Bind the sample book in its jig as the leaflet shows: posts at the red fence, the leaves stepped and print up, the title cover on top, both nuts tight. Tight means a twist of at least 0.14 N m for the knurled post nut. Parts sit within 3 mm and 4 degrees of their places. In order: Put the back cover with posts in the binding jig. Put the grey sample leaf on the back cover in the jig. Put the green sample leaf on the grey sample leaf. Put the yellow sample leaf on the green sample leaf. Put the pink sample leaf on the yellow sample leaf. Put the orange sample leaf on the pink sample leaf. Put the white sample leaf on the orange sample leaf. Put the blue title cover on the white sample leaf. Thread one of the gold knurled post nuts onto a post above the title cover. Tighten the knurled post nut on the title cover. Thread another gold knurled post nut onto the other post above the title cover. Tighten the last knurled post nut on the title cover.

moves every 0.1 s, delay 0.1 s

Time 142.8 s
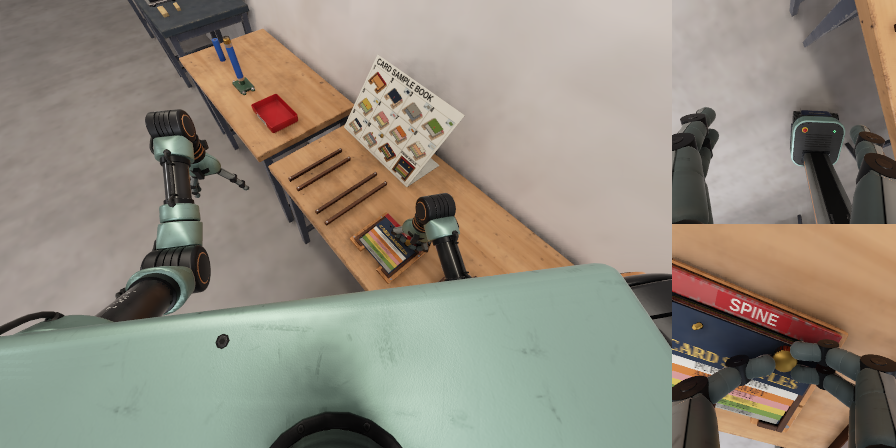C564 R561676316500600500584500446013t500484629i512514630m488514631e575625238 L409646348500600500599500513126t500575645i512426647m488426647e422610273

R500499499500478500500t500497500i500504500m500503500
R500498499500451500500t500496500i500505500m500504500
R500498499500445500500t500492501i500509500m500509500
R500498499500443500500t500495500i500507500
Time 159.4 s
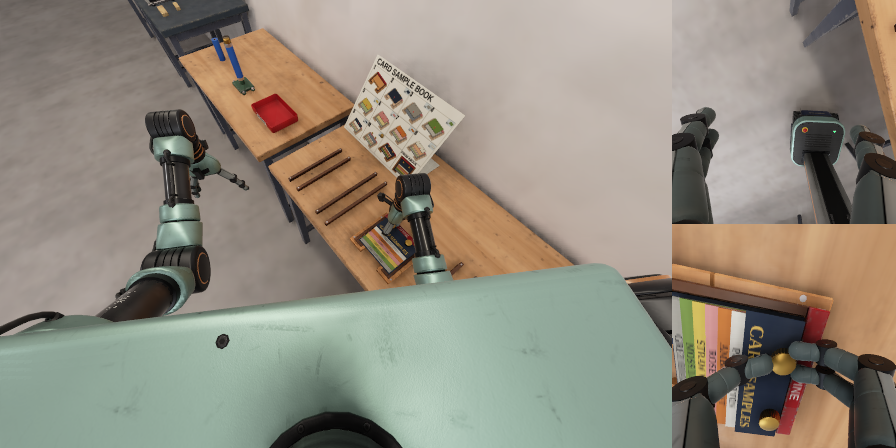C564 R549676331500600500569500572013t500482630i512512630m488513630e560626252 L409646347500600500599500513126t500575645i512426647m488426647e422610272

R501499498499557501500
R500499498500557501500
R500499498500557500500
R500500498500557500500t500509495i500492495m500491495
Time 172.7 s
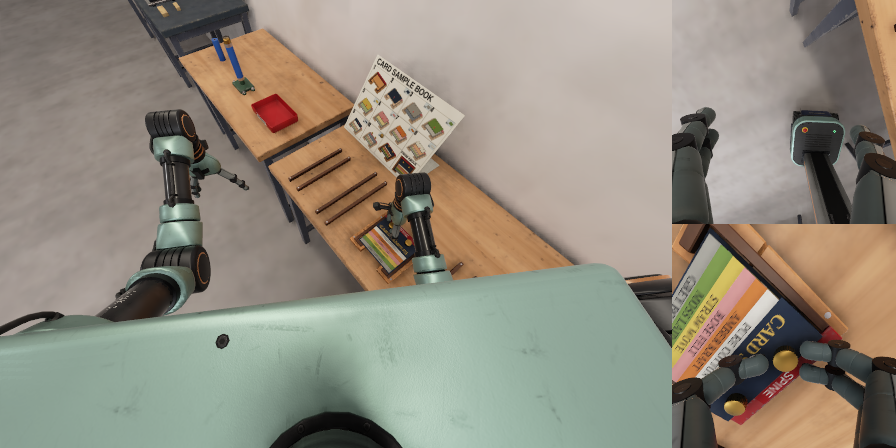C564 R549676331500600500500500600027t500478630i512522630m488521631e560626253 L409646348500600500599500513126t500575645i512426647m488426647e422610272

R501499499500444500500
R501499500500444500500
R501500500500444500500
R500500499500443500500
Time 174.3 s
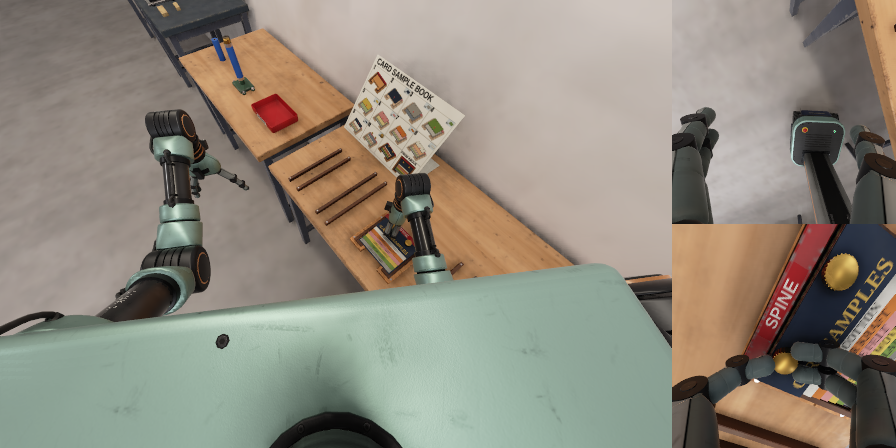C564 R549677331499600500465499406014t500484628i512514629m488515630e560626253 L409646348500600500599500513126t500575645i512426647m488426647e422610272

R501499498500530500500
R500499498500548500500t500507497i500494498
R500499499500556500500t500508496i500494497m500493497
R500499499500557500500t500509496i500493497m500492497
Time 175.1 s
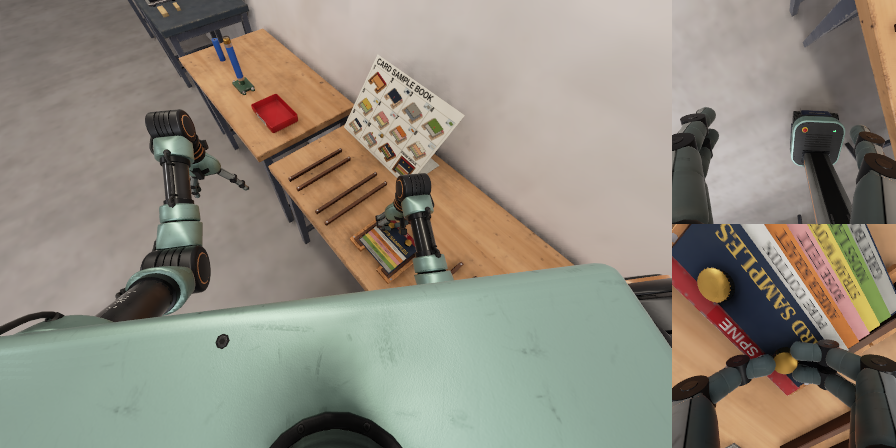C564 R549676331499600500400499495013t500484629i512514630m488515631e560626253 L409646348500600500599500513126t500575645i512426647m488426647e422610272

R500499499500557500500i500494497m500493497
R500499499500556500500t500507497
R501499499499555500500
R501499499499555500500
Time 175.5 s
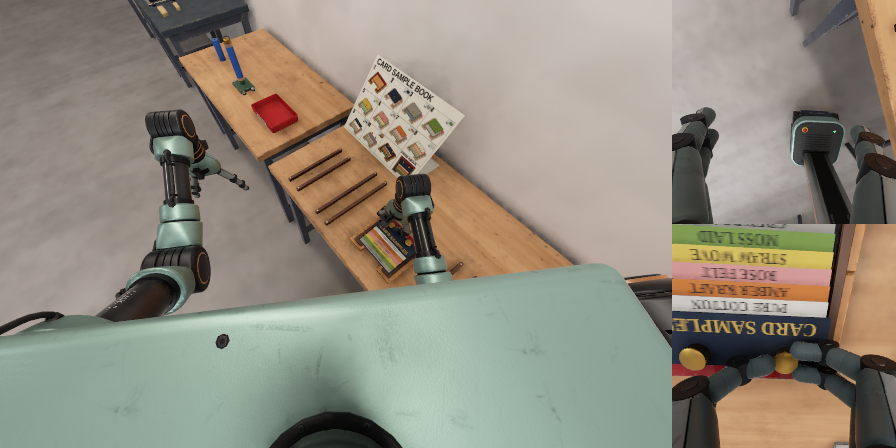C564 R549676331499600500439499579013t500484629i512514630m488515631e560626252 L409646348500600500599500513126t500575645i512426647m488426647e422610272

R501499499500556500500
R500499499500557500500m500494497
R500499499500556500500
R501499499500556500500
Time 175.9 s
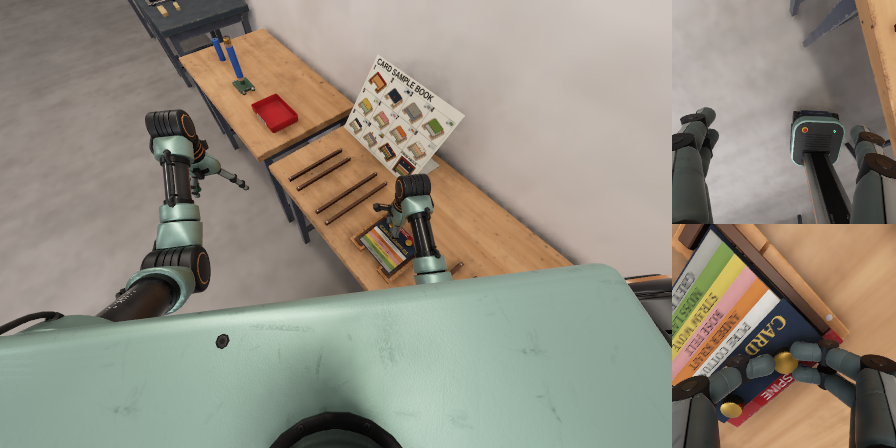C564 R549676331499600500519500598013t500484629i512514630m488515631e560626252 L409646348500600500599500513126t500575645i512426647m488426647e423610272

R501499499500556500500
R501499499499556500500
R501499499499557500500
R501500499500556500500
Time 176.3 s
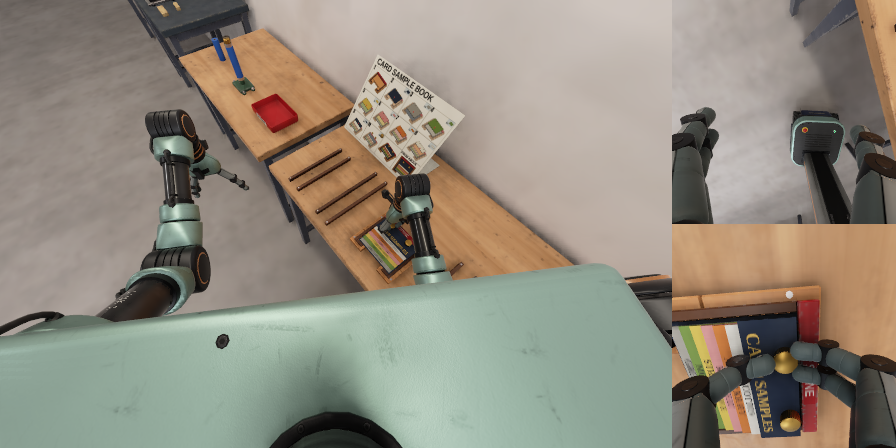C564 R549676331500600500586500551013t500484629i512514630m488515631e560626253 L409646348500600500599500513126t500575645i512426647m488426647e423610272

R501500499500557500500
R501499498500557500500
R501499498500556500500t500504498i500496498m500496498
R501499498500557500500t500501500i500499500m500499500
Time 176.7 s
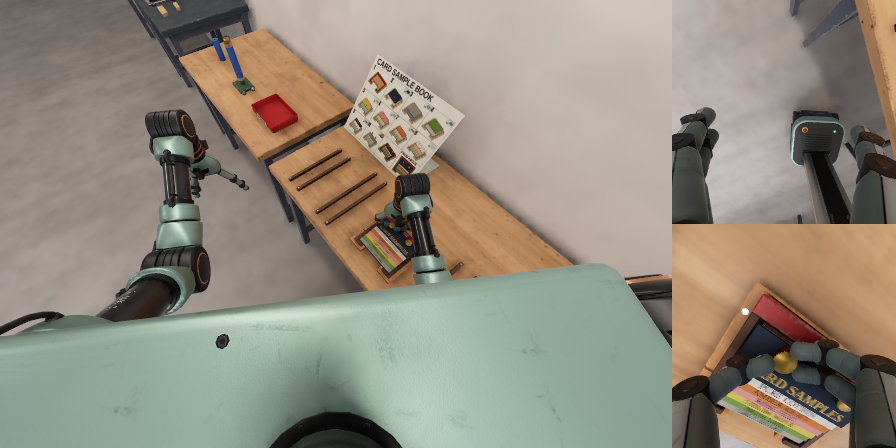C564 R549676332500600500595500469013t500484629i512514630m488514631e560626253 L409646348500600500599500513126t500575645i512426647m488426647e423610272

R501499498500546501500t500499500i500501500m500501500
R501499498500505501500t500498500i500503500m500503500
R501499499500464500500t500497500i500504500m500504500
R500498499501446500500t500496499i500506500m500506500
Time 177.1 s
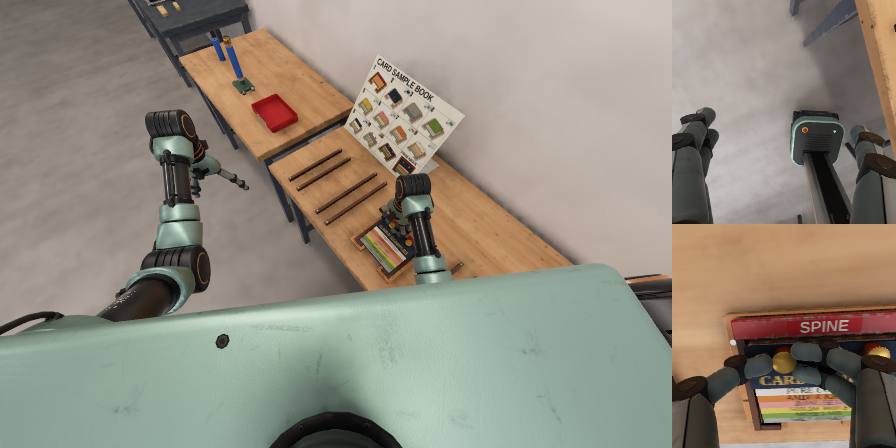C564 R549676331499600500567500425017t500481630i512515630m488515631e560626253 L409646347500600500599500513126t500575645i512426647m488426647e422610272

R500498499501443500500t500496499i500505500
R500498499500443500500t500498500
R500498499500444500500
R500498499501444500500
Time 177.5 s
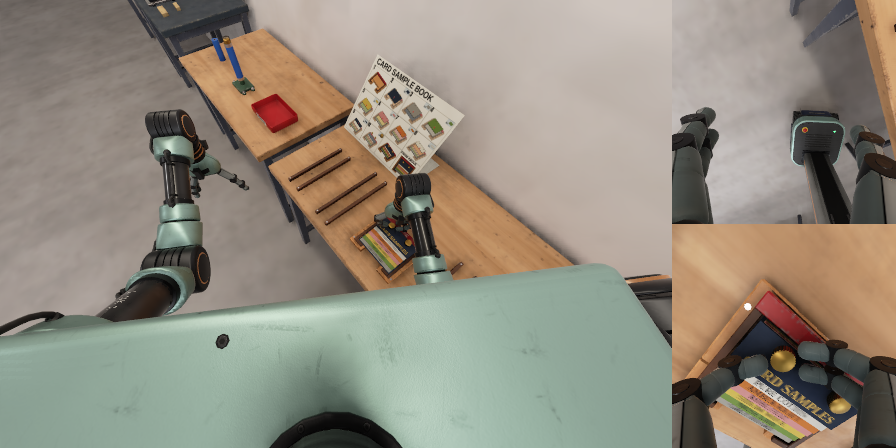C564 R549676331500600500600500499026t500477629i512520630m488521631e560626253 L409646348500600500599500513126t500575645i512426647m488426647e422610272

R500499499501444500500
R500499499500444500500
R501499499500443500500
R501499499500442500500
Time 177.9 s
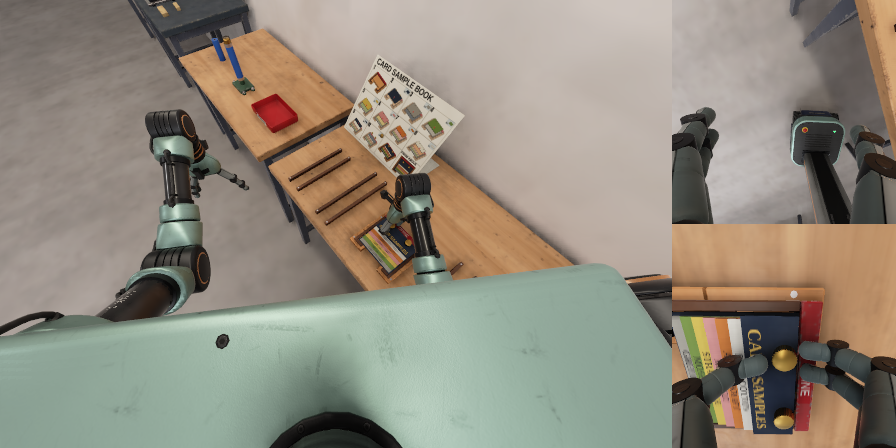C564 R549676331500600500568500574027t500477630i512521630m488521631e560626253 L409646348500600500599500513126t500575645i512426647m488426647e422610272

R501499499500443500500
R500499499500444500500
R500499499501444500500
R500499499501444500500
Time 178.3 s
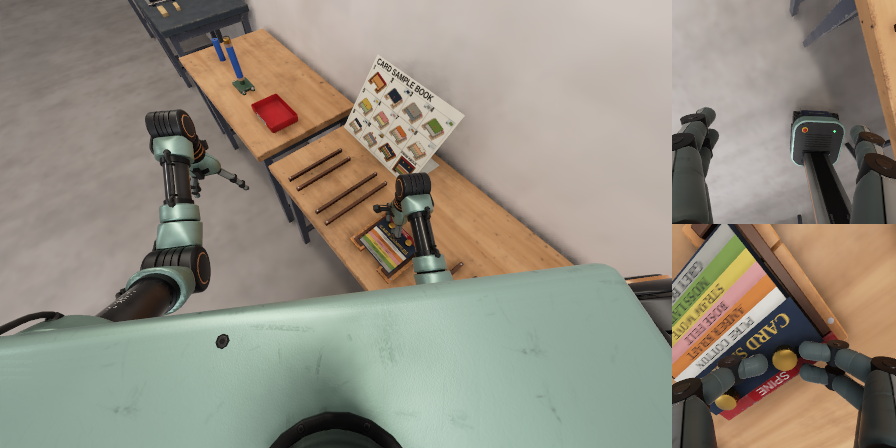C564 R549676331500600500498500600027t500477630i512521630m488521631e560626253 L409646348500600500599500513126t500575645i512426647m488426647e422610272

R501499499500443500500
R501499499500445500500
R501499500500444500500
R500499500500444500500
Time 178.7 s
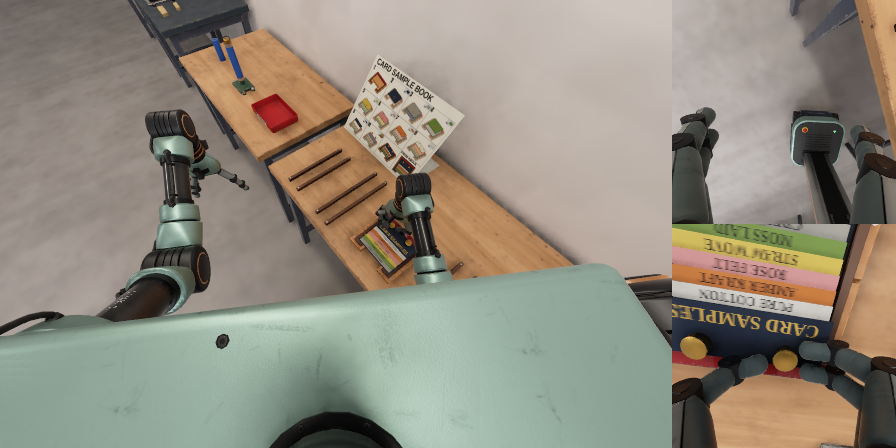C564 R549676331500600500417500556027t500477630i512521630m488521631e560626253 L409646348500600500599500513126t500575645i512426647m488426647e422610272

R500500499500444500500
R500501499500443500500t500507500i500495501m500495500
R500500499500444500500
R500500499501443500500i500495500m500495500
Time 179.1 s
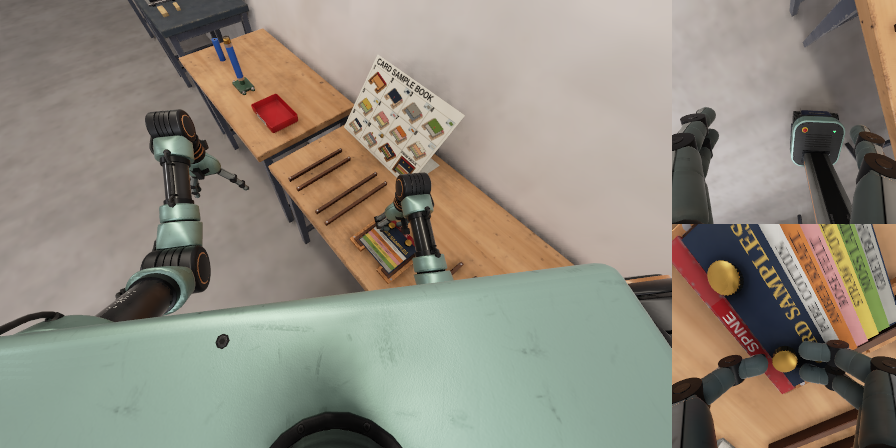C564 R549676331500600500403500475024t500479630i512520630m488520631e560626253 L409646348500600500599500513126t500575645i512426647m488426647e422610272

R500500499501444500500t500498500i500495500m500495500
R500500499500446500500t500500499i500498499m500498499
R500500499500465500500t500505496i500496497m500496497
Rt500510494i500493496m500494496
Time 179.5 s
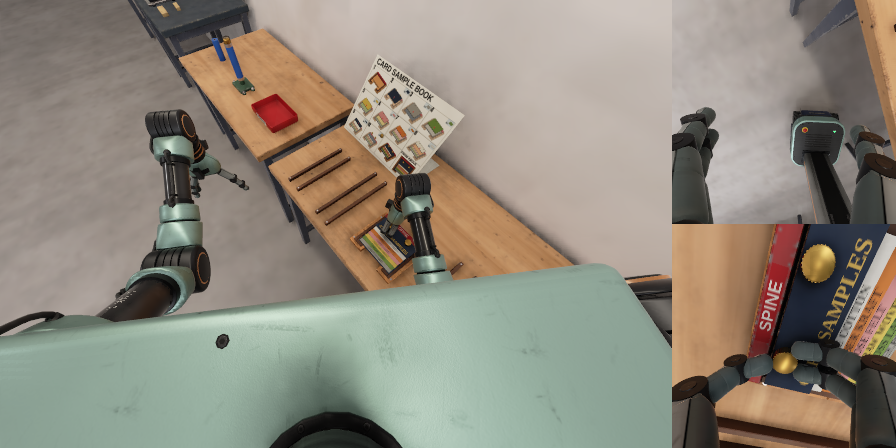C564 R549676332500600500455500411016t500481630i512514631m488515631e560626253 L409646348500600500599500513126t500575645i512426647m488426647e422610272

R501499499500498500500t500510494i500493496
Rt500510496i500492497m500492497
hold
R500499498500503500500t500508496i500493497
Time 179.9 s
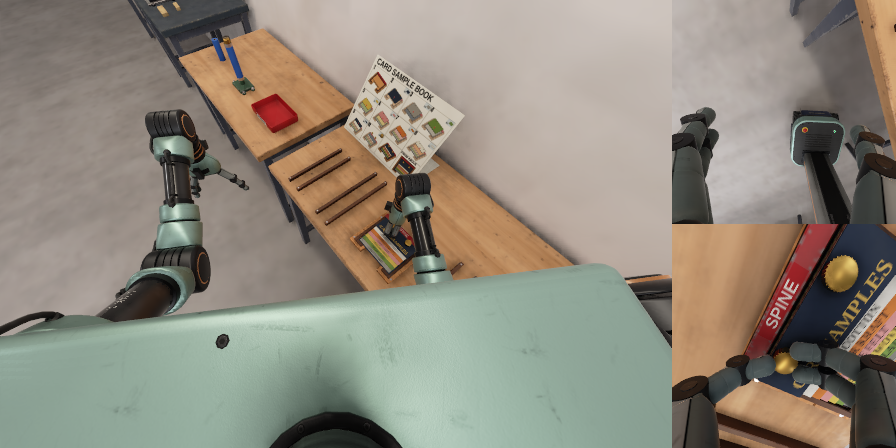C564 R549676331500600500465500406013t500484628i512513630m488515630e560626253 L409646348500600500599500513126t500575645i512426647m488426647e422610272

R500500498500522500500t500506498i500495498m500494498
R501500499500543500500t500505498i500496498m500495498
R501500499500554500500
R500500499500557500500t500506497i500495497m500494497
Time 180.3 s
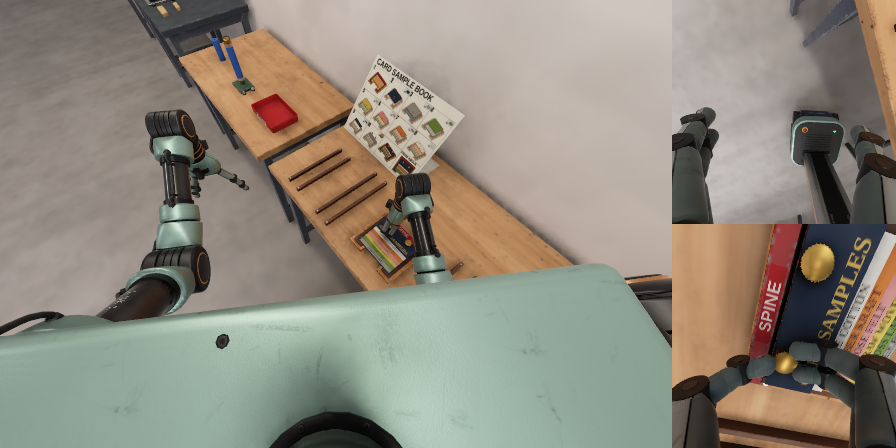C564 R549676331500600500437500422013t500484629i512513630m488515631e560626253 L409646348500600500599500513126t500575645i512426647m488426647e422610272

R500500499500556500500
R501500499500556500500
R501500500500557500500
R501500500500557500500
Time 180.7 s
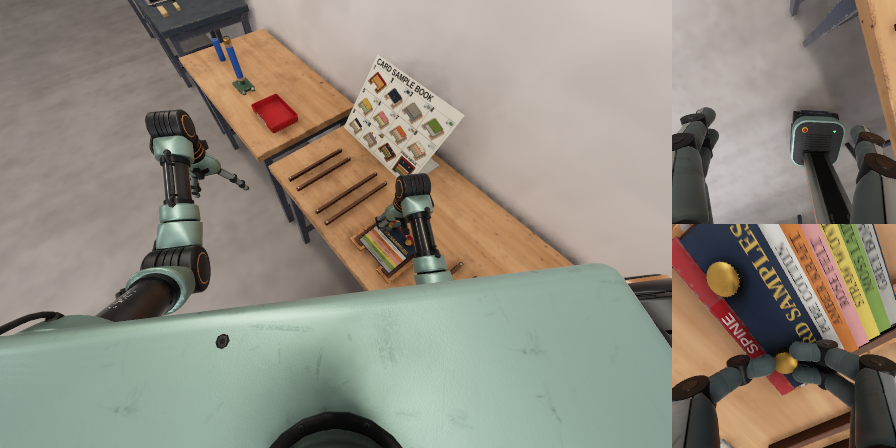C564 R549676331500600500400500496012t500484629i512513630m488515631e560626253 L409646348500600500599500513126t500575645i512426647m488426647e422610273

R500500499500558500500
R500500499500556500500
R501500499500556500500
R501500499500556500500
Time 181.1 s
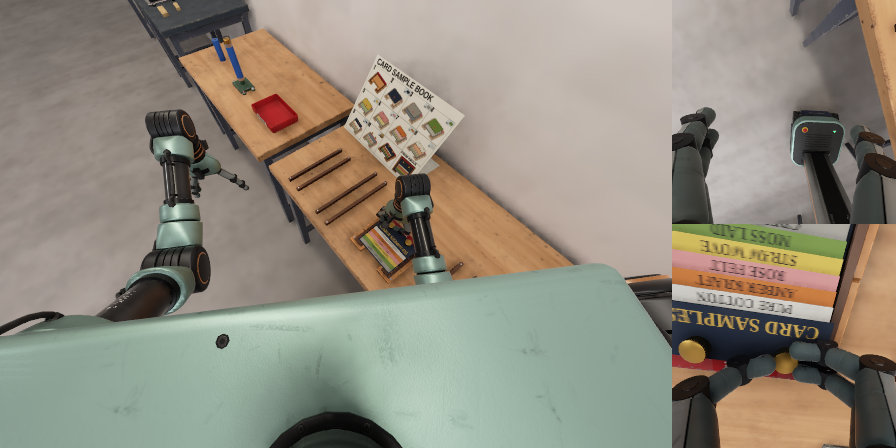C564 R549676331500600500425500566012t500484629i512513630m488515631e560626253 L409646348500600500599500513126t500575645i512426647m488426647e423610273

R501500499500556500500
R501500499500557501500
R502500499500556501500
R502500499499557500500
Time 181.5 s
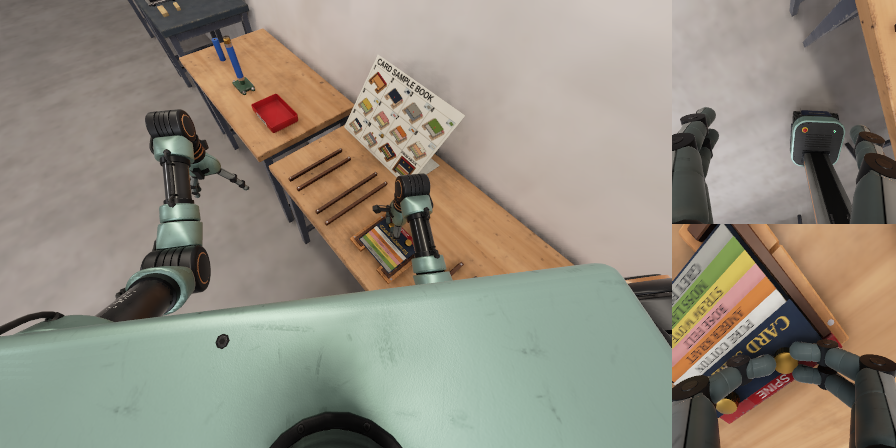C564 R549676331500600500499500600012t500484629i512513630m488515631e560626252 L409646348500600500599500513126t500575645i512426647m488426647e423610272

R501500499499557500500
R501500499500556500500
R501500498500557500500
R501500498500556500500
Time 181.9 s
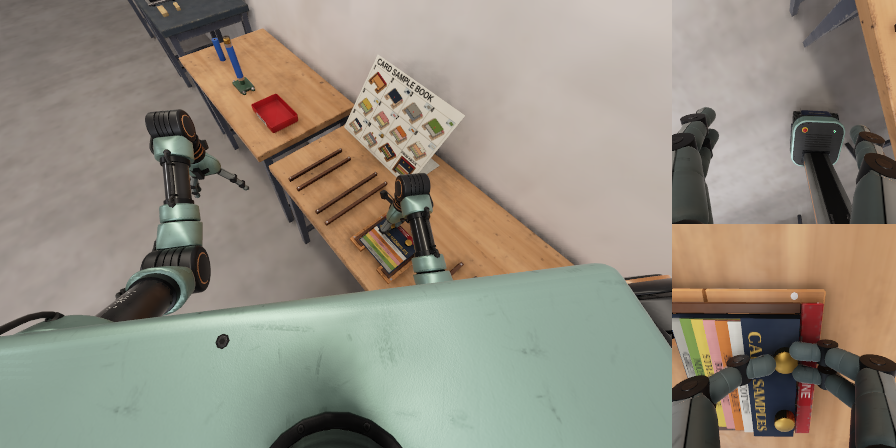C564 R549676331500600500582500558012t500484629i512513630m488515630e560626253 L409646348500600500599500513126t500575645i512426647m488426647e423610272

R501500498500556500500
R501500498500556500500
R501500498499556500500t500505498i500496498
R501500498499556501500t500502499i500498499m500498499
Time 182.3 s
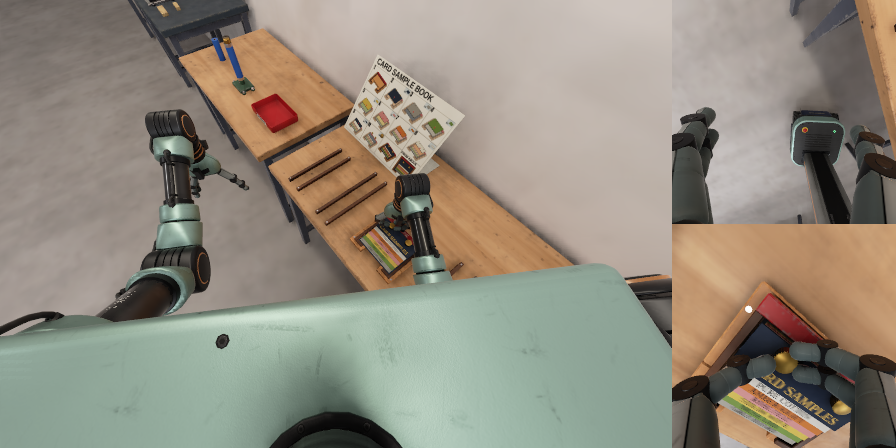C564 R549676332500600500597500476012t500484629i512513630m488515630e560626252 L409646347500600500599500513126t500575645i512426647m488426647e423610272

R501500498500554500500t500499500i500501500m500501500
R501499498500523500500t500498500i500502500m500502500
R500498498500477500500t500497500i500504500m500504500
R500498498500451500500t500496500i500504500m500505500
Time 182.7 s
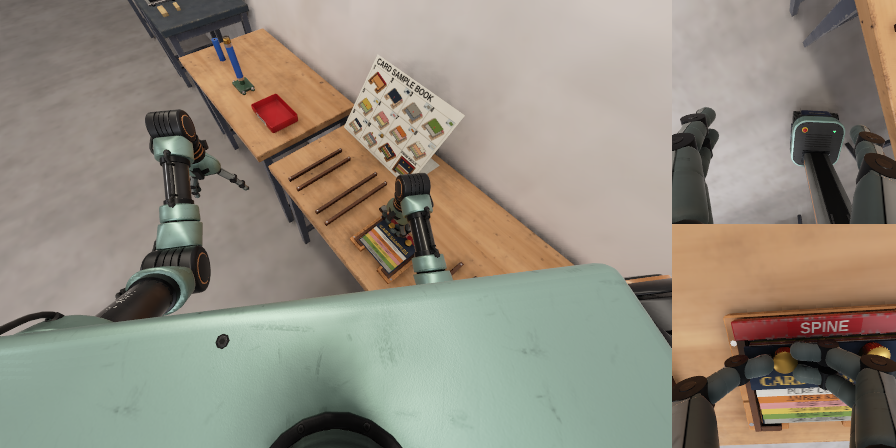C564 R549676332500600500561500421015t500483629i512513630m488515631e560626253 L409646347500600500599500513126t500575645i512426647m488426647e422610272

R500498499501444500500t500492501i500509500m500507500
R500498499501444500500t500494500m500506500
R500498499500443500500t500497500
R500499499500444500500
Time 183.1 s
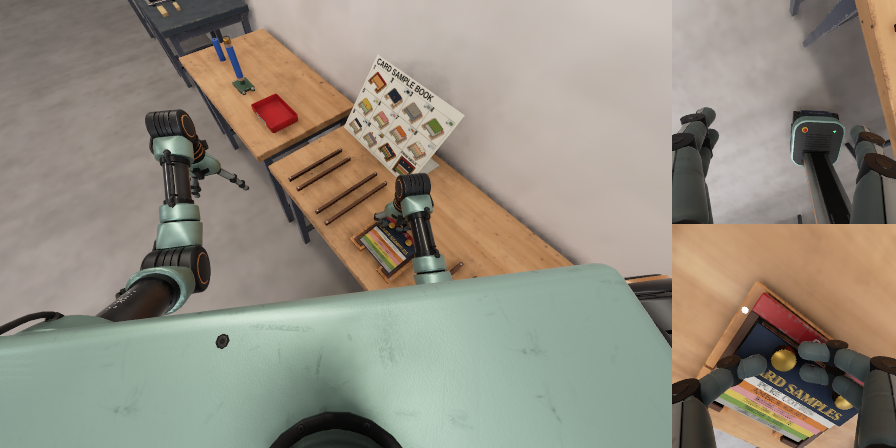C564 R549676331500600500600500490030t500475630i512522630m488522631e560626253 L409646348500600500599500513126t500575645i512426647m488426647e422610272

R500499499500443500500
R499499499500445500500
R499499499500443501500
R499499498500444501500
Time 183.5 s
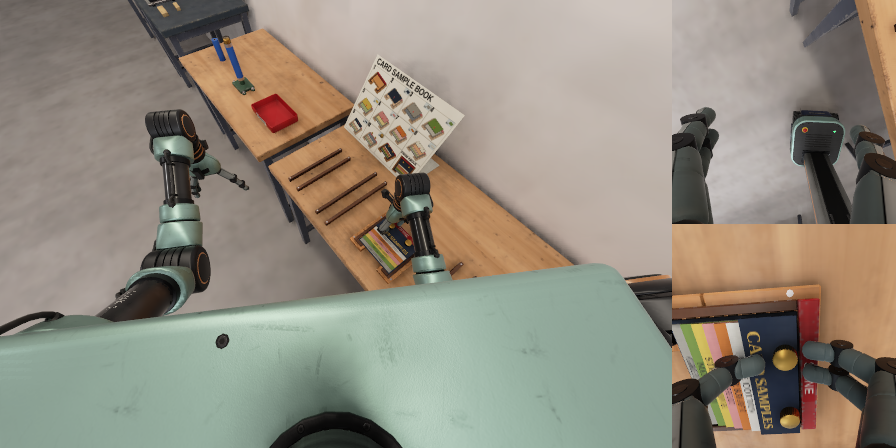C564 R548676331500600500573500568032t500475629i512524630m488524631e559626253 L409646348500600500599500513126t500575645i512426647m488426647e422610272

R499499497501444500500
R499500497501443500500t500506500i500496500m500495500
R500500497500444500500
R501500496500444500500t500505500i500496501m500495500
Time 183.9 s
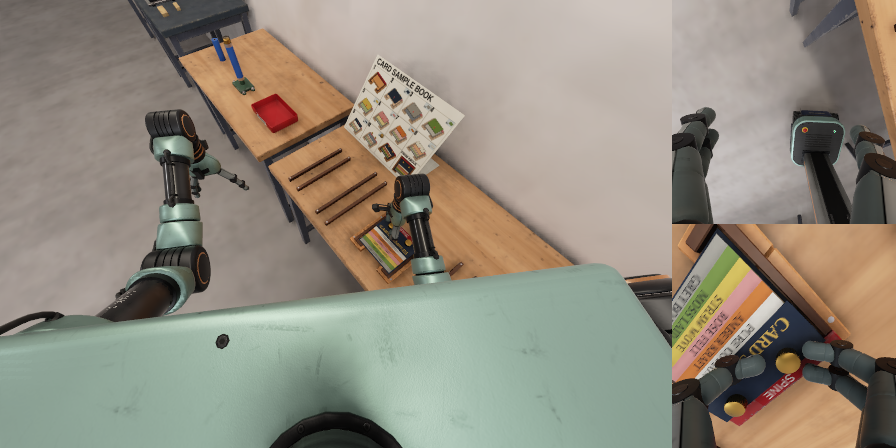C564 R548676331500600500497500600030t500476629i512523630m488523631e559626252 L409646348500600500599500513126t500575645i512426647m488426647e422610272

R502501497500444500500i500496501m500495500
R503501498500447500500t500502500i500495500m500500499
R502501498500465500500t500502500i500495500m500501500
R501500497500486500500t500503500i500495500
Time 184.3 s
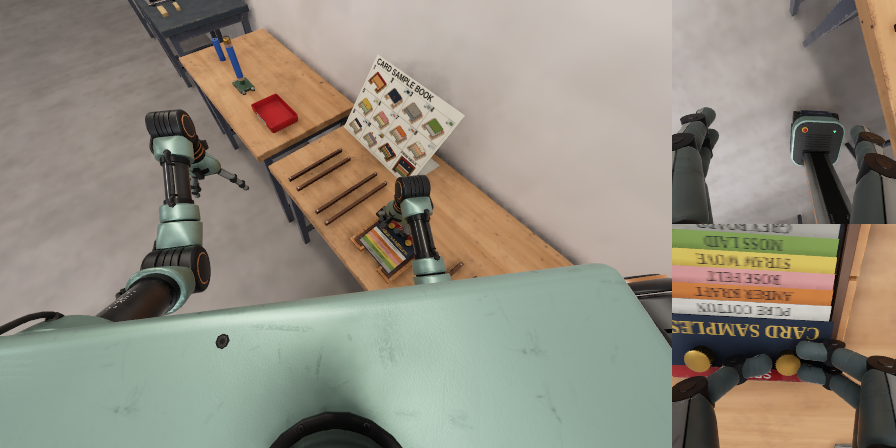C564 R549676330500600500424500565020t500481630i512518631m488519631e559626251 L409646348500600500599500513126t500575645i512426647m488426647e422610272

R501499498t500503500i500495500
Rt500504500i500495500
Ri500498500
Rt500503500i500500499
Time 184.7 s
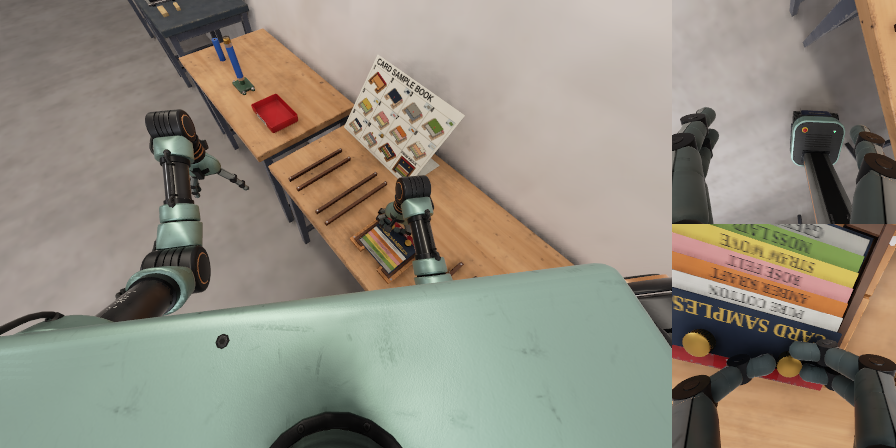C564 R549677330500600500417500555016t500484630i512513631m488521631e560626251 L409646348500600500599500513126t500575645i512426647m488426647e422610272

Rt500503500
R500499499500510500500t500502498i500495498m500496499
R499500499500532500500t500507494i500490496m500491496
R497500500500549500500t500509493i500489495m500489495
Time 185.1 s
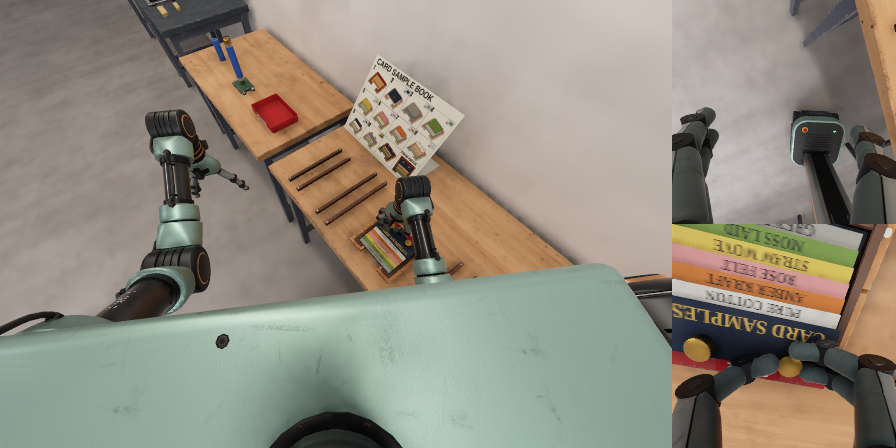C564 R549677330500600500420500560013t500487630i512512631m488521631e560626251 L409646348500600500599500513126t500575645i512426647m488426647e422610272

R497499501500555500500t500508495i500493496
R498499501500554500500t500509494i500497498m500488494
R498500502500556500500t500507495i500501501m500490495
R499500502500555500500t500509495i500500502m500488495
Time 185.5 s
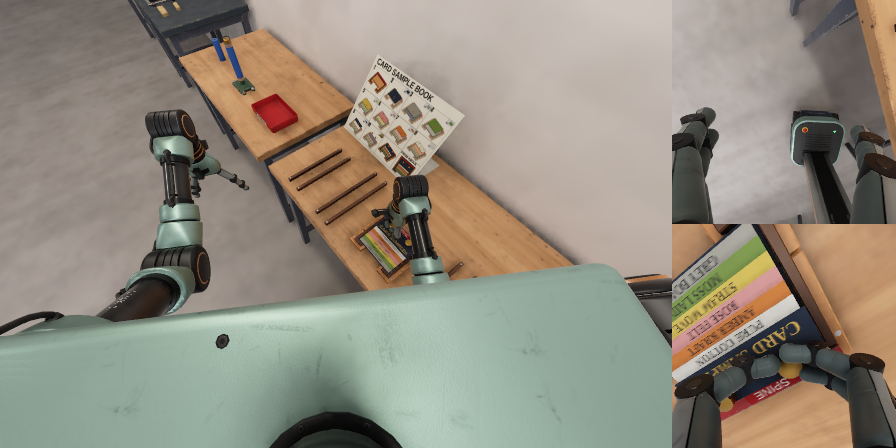C564 R548677330500600499496501600007t500488628i512504627m488521631e558626252 L409646348500600500599500513126t500575645i512426647m488426647e423610272

R500499502501556500500t500510494i500499501m500486494
R501500503500555500500t500511493i500498501m500485493
R502500503500556500500t500512492m500483492
R503500502500555500500m500483491
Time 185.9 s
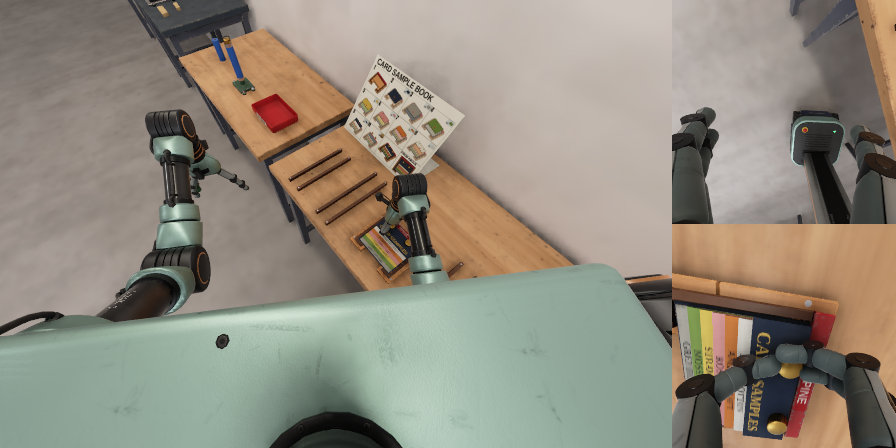C564 R547677332500600500572501570005t500489628i512501627m488521631e558626253 L409646348500600500599500513126t500575645i512426647m488426647e423610273

R504500502500555500500t500513492i500501502m500481491
R504500501500555500500
R505501501500557500500
R505501500500550500500
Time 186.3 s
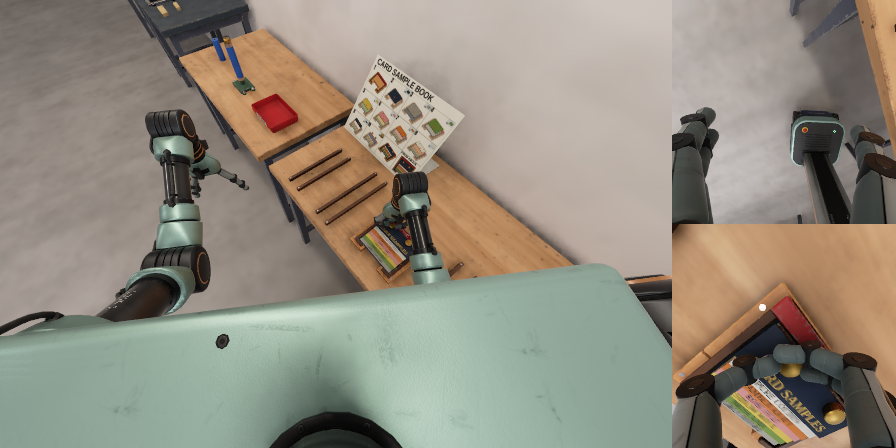C564 R548676333499600500600501495004t500489629i512499627m488521631e559626254 L409646348500600500599500513126t500575645i512426647m488426647e423610272

R505501499500535500500t500514491i500503504m500479489
R504501498500523500500
R504501498500519500500
R504502498499519500500
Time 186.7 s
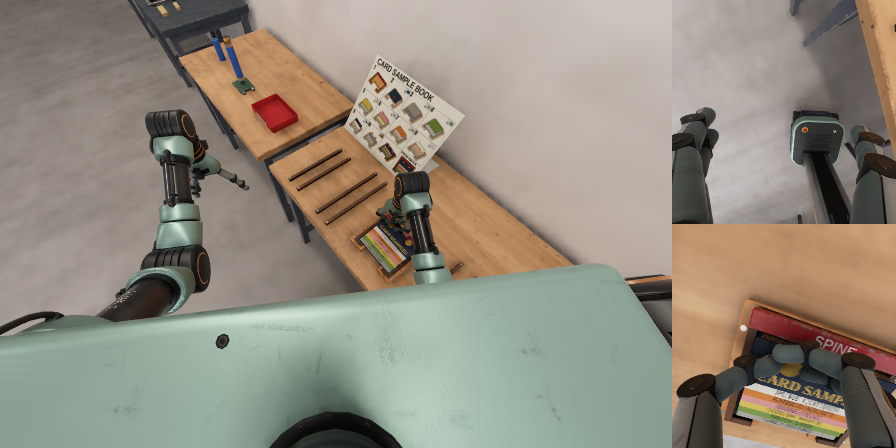C564 R548676333499600500587501451003t500490629i512499627m488521631e560626254 L409646348500600500599500513126t500575645i512426647m488426647e423610272

R501499499500498500500
hold
Rt500514489m500479487
hold
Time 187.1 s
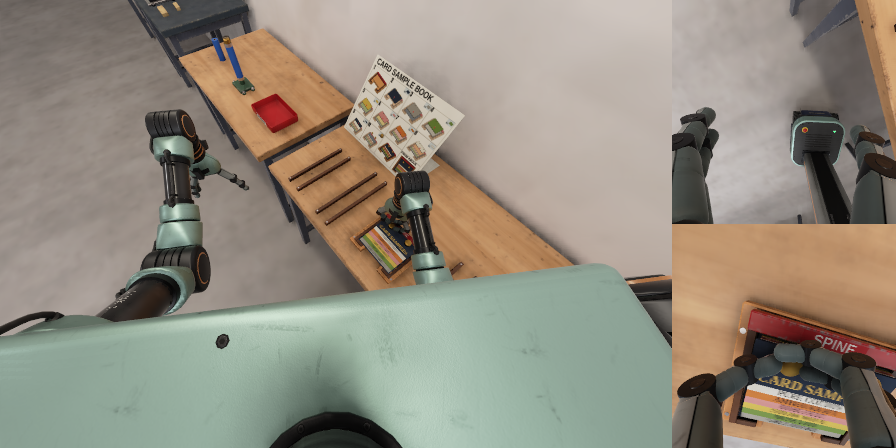C564 R548676333499600501585501447004t500489629i512500629m488521632e559626254 L409646348500600500599500513126t500575645i512426647m488426647e423610272

hold
Rt500512492m500483492
Rt500505497i500501501m500493497
Rt500499500i500501500m500501500
Rt500498500i500502500m500502500
Rt500497500i500504500m500503500
Rt500496500i500505501m500504500
Rt500487501i500522501m500510499
Rt500487500i500524501m500508499
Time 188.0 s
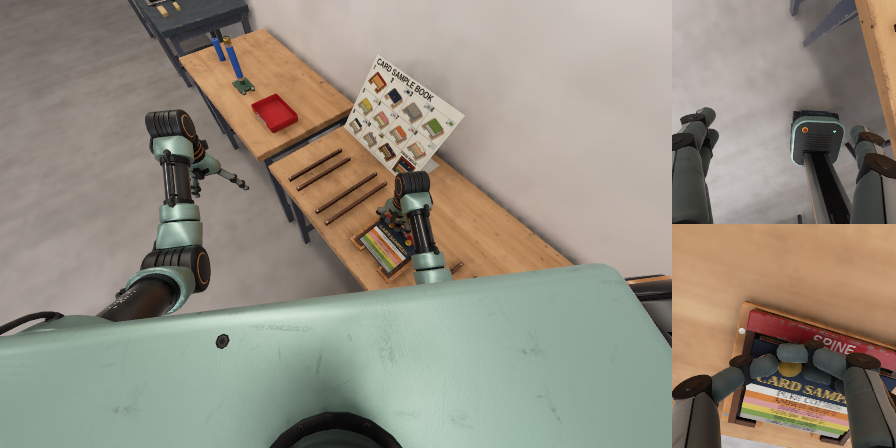C564 R548676333499600500585501447010t500486629i512503628m488524632e560626254 L409646348500600500599500513126t500575645i512426647m488426647e422610272

Rt500492500i500523501m500503499
Rt500497500i500509501m500497499
Ri500501501m500494499
R500498499i500497501m500494500
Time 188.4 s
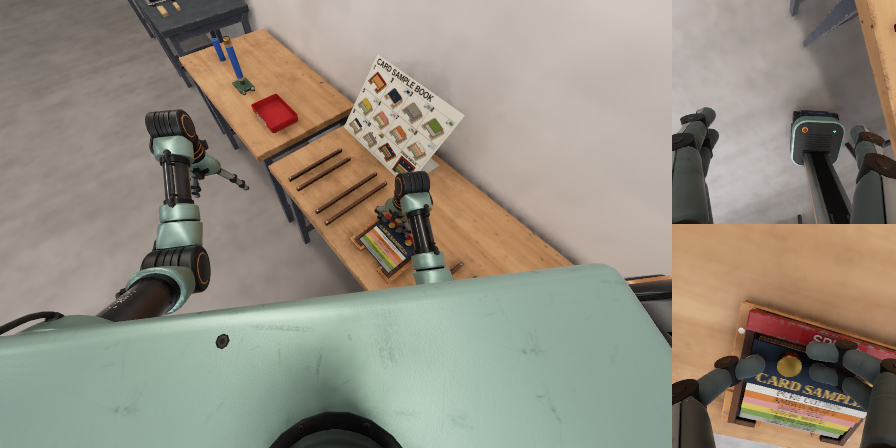C564 R548676333499600500585501447037t500475629i512527630m488530631e560626254 L409646348500600500599500513126t500575645i512426647m488426647e422610272

R500496499
R500491499m500498500
R501485498500498500500
R506473492500486500500
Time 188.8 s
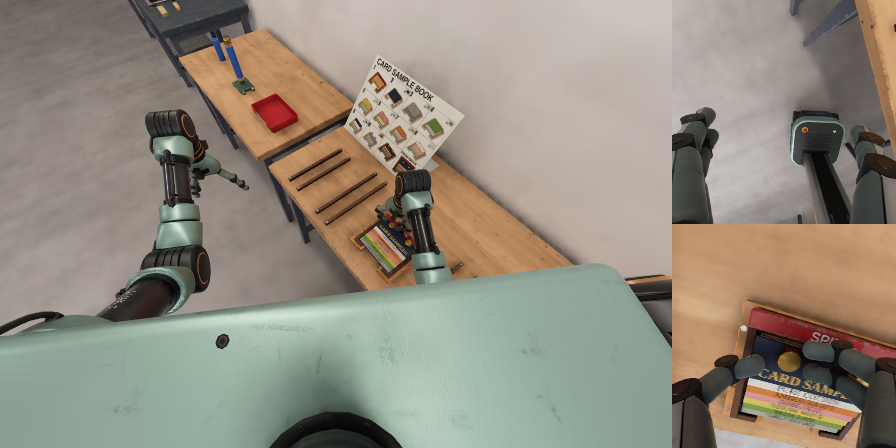C564 R548674333499600501585501447033t500474630i512524630m488524631e559626254 L409646348500600500599500513126t500575645i512426647m488426647e422610272

R512461484500474500500
R512465484499476500500
R508479489499484499500
R504490495
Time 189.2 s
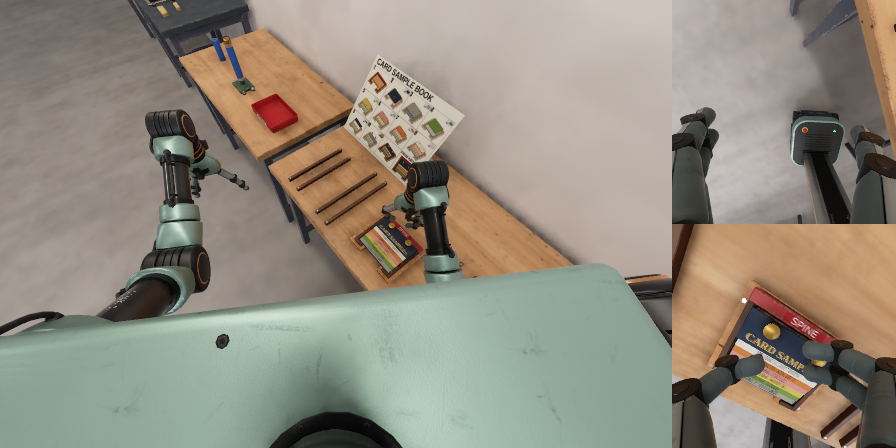C564 R552660328500600500597500475033t500474630i512524630m488524631e564626253 L409646348500600500599500513126t500575645i512426647m488426647e422610273

R501497498500498500500
hold
R500499499
hold
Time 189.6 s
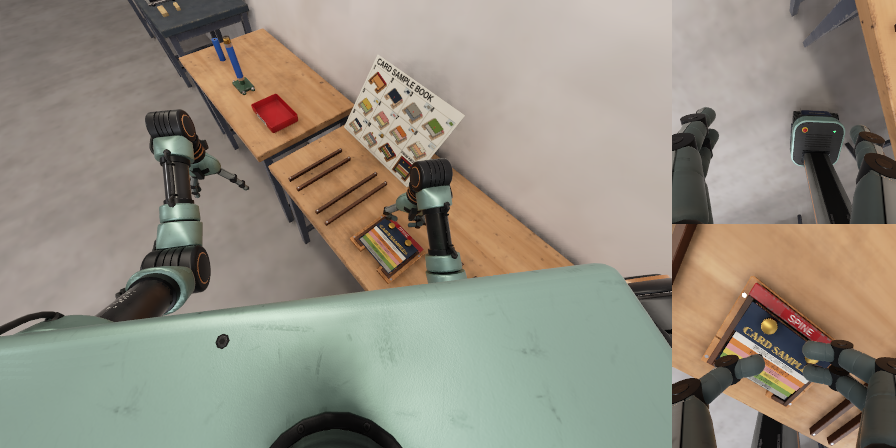C564 R553659327500600500598500480033t500474630i512524630m488524631e565626253 L409646348500600500599500513126t500575645i512426647m488426647e422610272

hold
hold
hold
hold
hold
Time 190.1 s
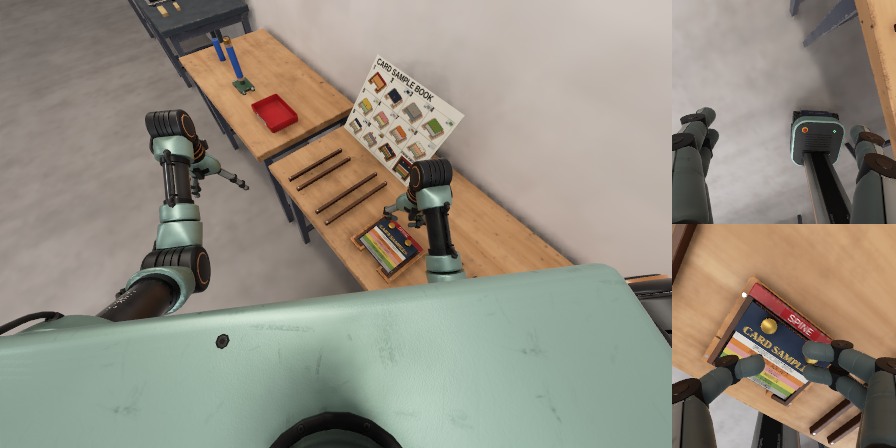C564 R553658328500600500598500480033t500474630i512524630m488524631e565626253 L409646348500600500599500513126t500575645i512426647m488426647e422610272

hold
hold
hold
hold
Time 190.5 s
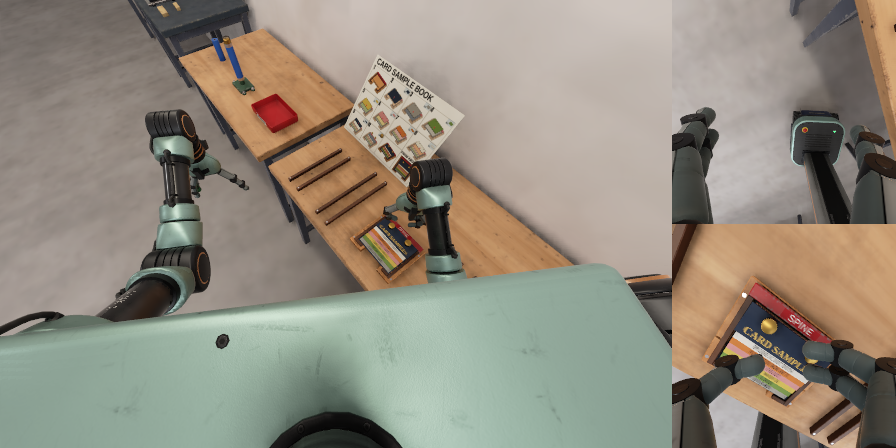C564 R553658328500600500598500479033t500474630i512524630m488524631e565626253 L409646348500600500599500513126t500575645i512426647m488426647e422610272

done
